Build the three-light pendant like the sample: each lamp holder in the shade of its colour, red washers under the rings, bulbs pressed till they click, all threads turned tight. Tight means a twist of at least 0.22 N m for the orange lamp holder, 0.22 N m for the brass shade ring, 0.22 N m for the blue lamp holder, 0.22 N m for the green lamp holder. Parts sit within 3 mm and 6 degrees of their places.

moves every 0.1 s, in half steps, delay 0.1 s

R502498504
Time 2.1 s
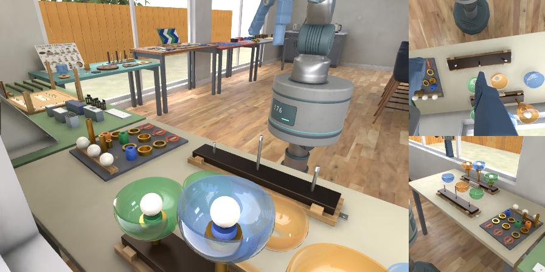C526 R547519428500600501547500412090e599424502

B504499500
B513497500
B526493500
B539490500
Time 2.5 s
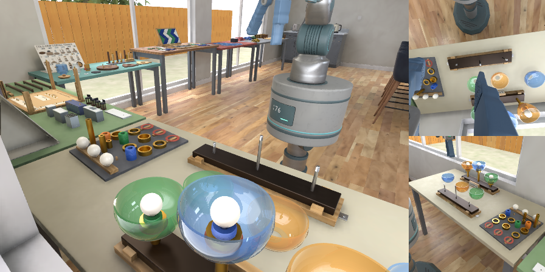C526 R544518427500600501547501412090e596424501

B549488499
R497498500 B555486499
B559485499
B560485500
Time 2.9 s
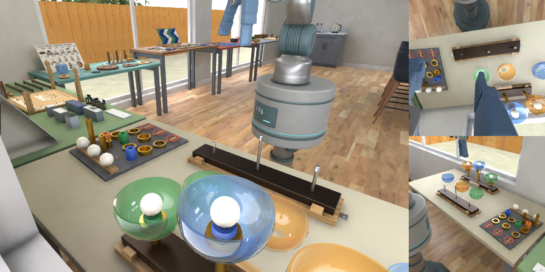C526 R521519421500600501547501412090e576425496

B558485500
B552487499
B543489499
B533492500
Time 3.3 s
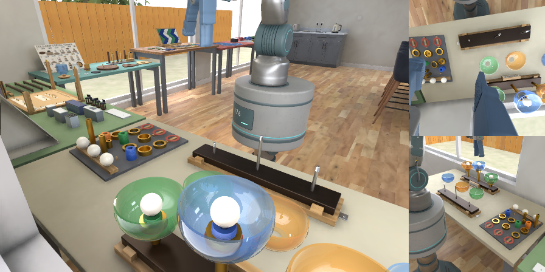C526 R496519416501600501547500412090e551424490

B521495500
hold
hold
R500496506500500500460 B500500500
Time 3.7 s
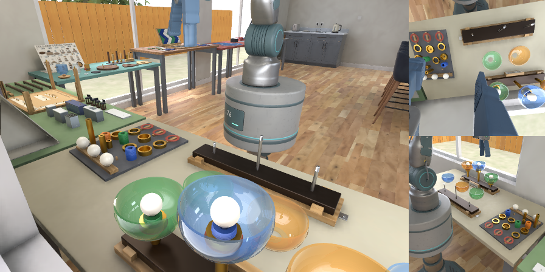C526 R489519414501600501547500412090e542424488

R476498513500500500460
R451502525500498500460
R432508540500496500460
R420514551500496500475
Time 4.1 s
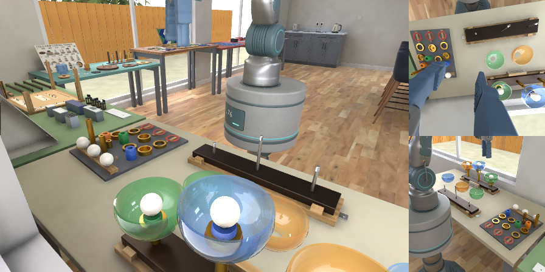C526 R483519417501600501548500412047e540425488

R411518556500494500500
R408520556500494503500
R409522557500494503500
R409522557500494503500
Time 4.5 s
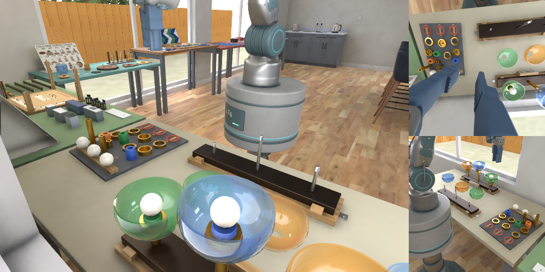C526 R463524429501600500551500414036e531427488

R409524557500494503500
R409524554501492501500
R409524554501492501500
R409526554500492503500
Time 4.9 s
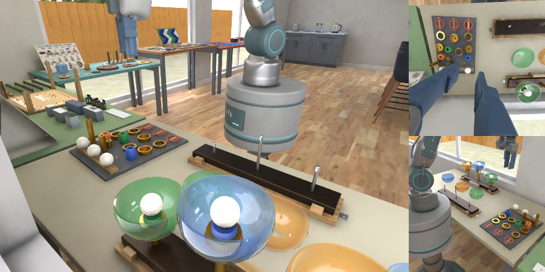C526 R443529440501600500556500417036e520431488

R412524554500494503500
R412524554500494503500
R411526553501492501500
R411526553501492501500
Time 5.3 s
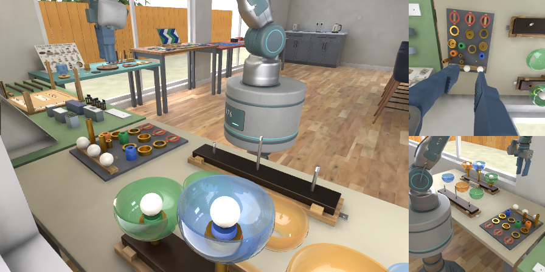C526 R423535452501600500560500420036e507438489

R411526553500494503500
R413526553500494503500
R413528553500494503500
R416530550
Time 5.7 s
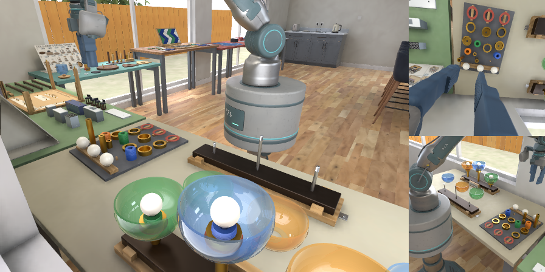C526 R403542463501600500565500424036e492449491

R430530541500498503500
R450528529501496501500
R475522515
R496516504
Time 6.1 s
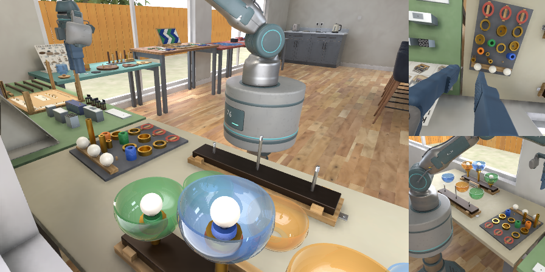C526 R388549471501600500567500425036e480461494

R504508498
R504504498
R503504500
hold
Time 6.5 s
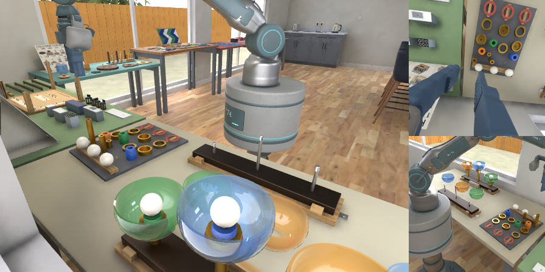C526 R388551472500600500567500425036e479463494

R504498498
hold
hold
hold
hold
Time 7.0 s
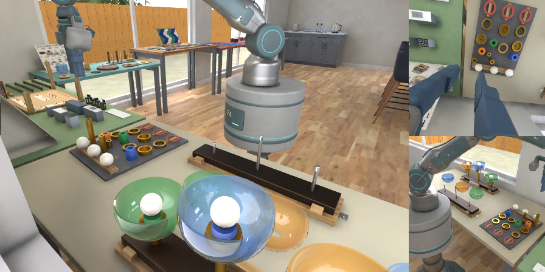C526 R388551471500600500567500425036e479463494

hold
R506496500
hold
R506496500
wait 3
R503502500e494514500
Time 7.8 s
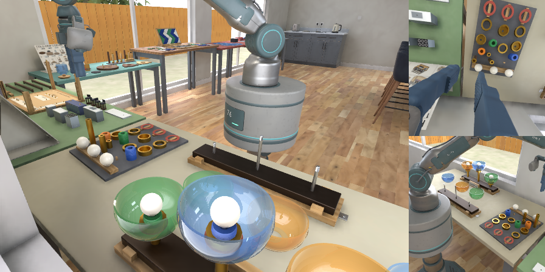C526 R389551471500600500567500425036e479463494

R503514500e494526500
R504530498e496540499
R504540498e494550497
R503548500e493554499
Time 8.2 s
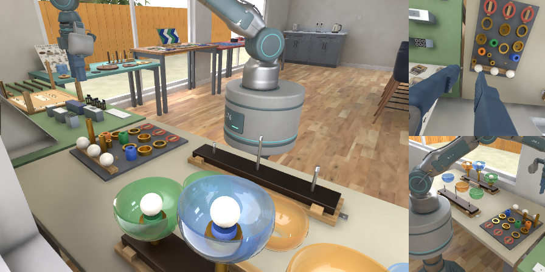C526 R389556471500600500567500425036e479466494

R503548500e493552499
R503542500e493550499
R503536500e496548499
R503536500e496548499
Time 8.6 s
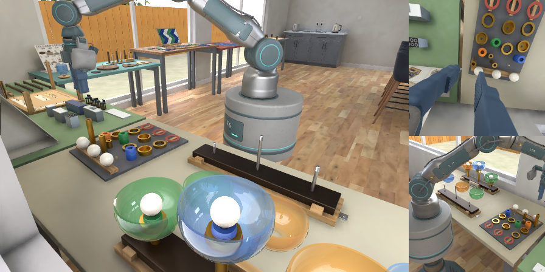C526 R389567471500600500567500425036e479476494

R503536500e496548499
R503536500e496548499
R504536498e496548499
R504538498e496550499
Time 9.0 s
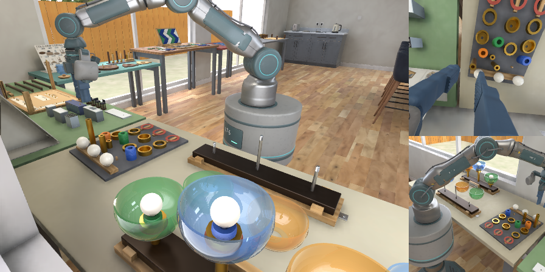C526 R389576472500600500567500425036e479485494

R501540499e496552499
R503538500e494550500
R503528500e497546500
R503514500e497534500
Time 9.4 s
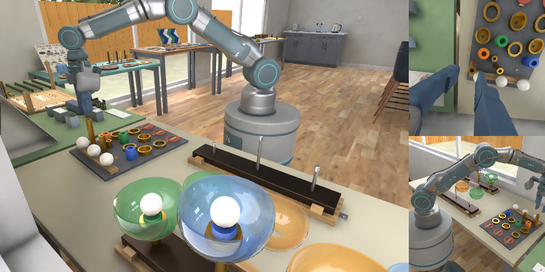C526 R389585471500600500567500425036e479494494

hold
hold
hold
hold
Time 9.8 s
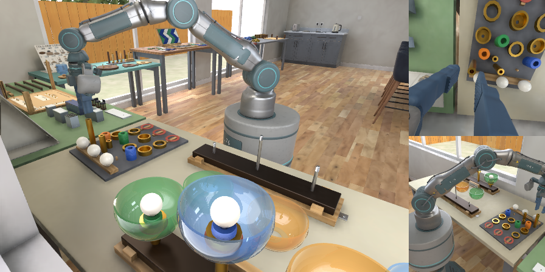C526 R389586471500600500567500425036e479497494

hold
R503520497
R501542496497500500500
R500552497
